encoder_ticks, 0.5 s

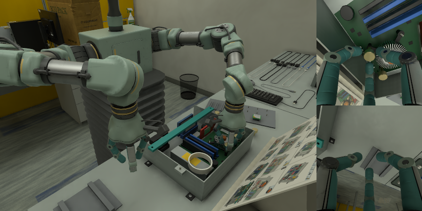R joints 119 49 -116 99 -104 101 -77, 496 -303 184, 0 0 -100, 1 -100 0, 32, tips 0 -24 146, 21 12 147, -21 12 147. L joints 102 11 -118 72 -95 82 -146, 589 64 70, 3 0 -100, -100 -5 -3, 31, tips 0 23 146, 21 -12 147, -21 -11 147. Torso joints 312. Base. Camera 840 -520 587, -63 59 -51, 69 72 -2
3398,2610,727,3177,870,3192,1170,32,0,-24,146,21,12,147,-21,12,147,3206,2177,708,2866,963,2983,391,31,0,23,146,21,-12,147,-21,-11,147,312,0,0,2048

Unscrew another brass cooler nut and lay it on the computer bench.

3398,2610,726,3176,870,3192,1169,32,0,-24,146,20,12,146,-21,12,147,3198,2168,704,2836,982,2994,132,31,0,23,146,20,-11,146,-21,-12,147,312,0,0,2048
